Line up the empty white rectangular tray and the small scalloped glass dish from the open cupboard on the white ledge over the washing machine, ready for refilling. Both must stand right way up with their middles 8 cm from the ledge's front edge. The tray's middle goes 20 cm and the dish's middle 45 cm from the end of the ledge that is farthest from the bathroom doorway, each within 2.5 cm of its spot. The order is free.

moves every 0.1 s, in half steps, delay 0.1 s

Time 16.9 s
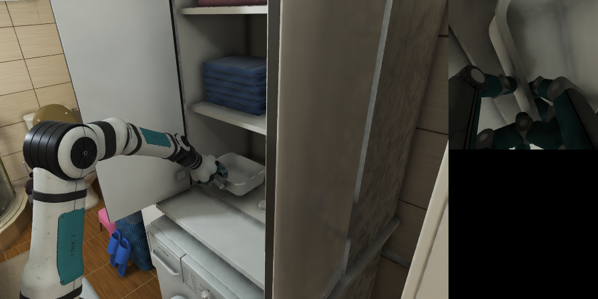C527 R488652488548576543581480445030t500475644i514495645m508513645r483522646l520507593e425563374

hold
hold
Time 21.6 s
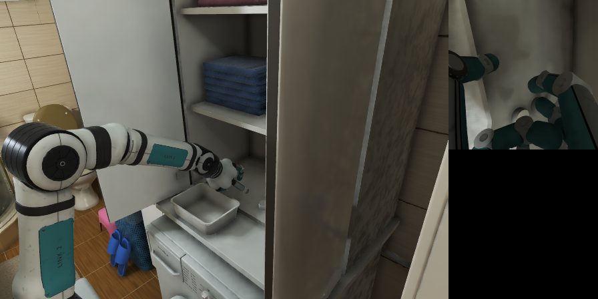C527 R503647476537570561593475472073t500445646i522493646m513519647r467544647l520507593e426560363

R571510533508488492500
R578512536508486494500
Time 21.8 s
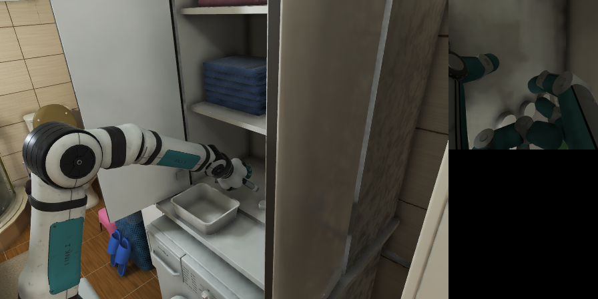C527 R511648479536567565593474475073t500445646i522493646m513519647r467544647l520507593e431562368

R586514539508484494500
R592514541508484494500
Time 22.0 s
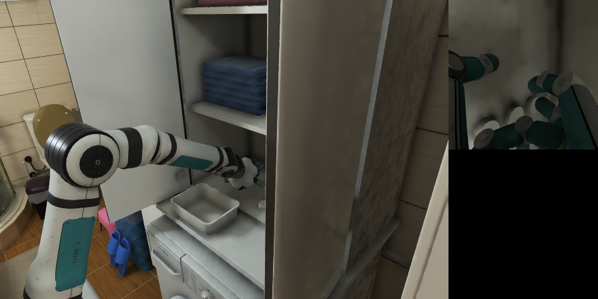C527 R520649484534565568594472479073t500445646i522493646m513519647r467544647l520507593e437565373

R594514542509486496500
R596512542507486497500
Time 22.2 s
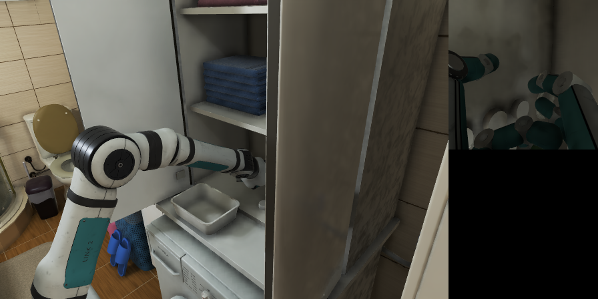C527 R530651488531562572594471484073t500445646i522493646m513519647r467544647l520507593e445569378

R593512539504486500500
R584510534501490502500
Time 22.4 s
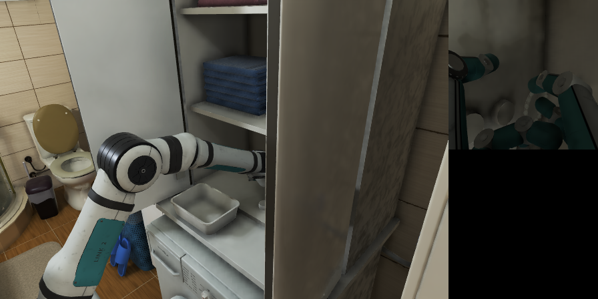C527 R540652493528560575595471489073t500445646i522493646m513519647r467544647l520507593e454576383

R575506529499492503500
R566504522498494505500
